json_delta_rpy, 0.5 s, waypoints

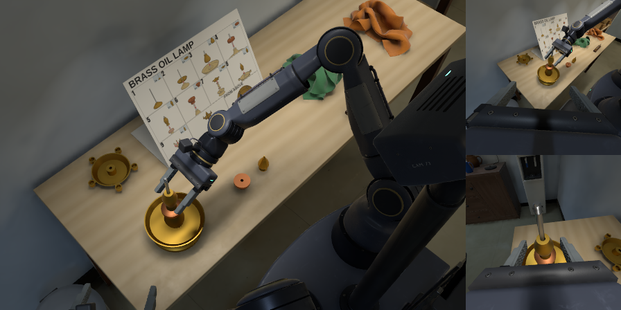R 449 151 172, 4 83 -56, 100 -4 0, 68. L 286 386 336, 58 -61 -54, -73 -69 0, 110. Base. Camera -48 428 1199, 39 -39 -84, -70 -71 0

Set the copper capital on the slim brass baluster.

{"right": {"position": {"x": -16.4, "y": -103.1, "z": 45.7}, "rotation": {"roll": -5.1, "pitch": 0.6, "yaw": -11.1}}, "left": {"position": {"x": 6.0, "y": -113.5, "z": -61.7}, "rotation": {"roll": -0.1, "pitch": -0.1, "yaw": -8.3}, "grip": 0.84}, "base": {"forward": 0.0, "left": 0.1, "turn_left": 0.0}}
